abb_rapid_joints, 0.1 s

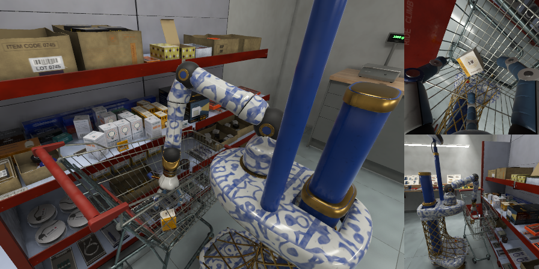R joints -15 65 15 116 60 -6 47, 369 218 652, -1 16 -99, 8 -98 -16, 103, tips 0 -59 146, 51 30 146, -51 30 147. Torso joints 543. Base. Camera -211 607 1413, 60 -62 -50, -70 -71 5
MoveAbsJ [-15.4,64.9,15.0,115.7,60.2,-5.5,46.5], vmax, fine, tool0;
g_MoveTo 102.5;
Set_thumb [0.0,-59.4,146.5];
Set_index [51.4,29.9,146.1];
Set_middle [-51.0,29.6,146.6];
Set_torso [543.2];
Set_base [0.0,0.0,0.0];

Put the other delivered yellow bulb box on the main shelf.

MoveAbsJ [-14.4,67.6,16.2,114.2,59.2,-7.2,46.6], vmax, fine, tool0;
g_MoveTo 102.0;
Set_thumb [0.0,-58.4,146.5];
Set_index [50.4,28.9,146.1];
Set_middle [-51.2,29.8,146.6];
Set_base [0.1,-0.1,0.0];
